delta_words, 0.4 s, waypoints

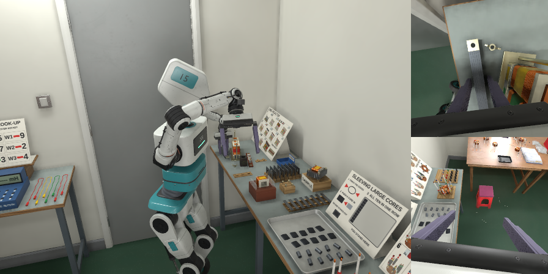R 125 593 1251, 6 77 -64, -100 0 -10, 128. L 86 1044 2207, 0 100 -1, 97 0 24, 42. Base. Camera 1060, -2 38 92, 100 5 0

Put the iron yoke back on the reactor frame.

R right 0 L right 0 tipaway 0 close 40 B500500500
